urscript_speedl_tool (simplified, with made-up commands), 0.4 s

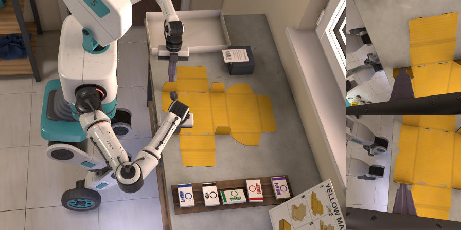R 115 1547 952, -1 96 27, 100 0 3, 0. L 107 1548 1217, 1 96 -27, 100 0 4, 0. Base. Camera 1613, 6 83 55, 100 -7 0

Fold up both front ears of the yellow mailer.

right: speedl(in_tool([0.087, 0.000, 0.072, 0.00, 0.20, 0.00]), a=5)
right: rq_move(255)
left: speedl(in_tool([-0.087, -0.001, 0.070, 0.00, -0.21, 0.00]), a=5)
left: rq_move(255)
set_base([0.000, 0.000, 0.000])
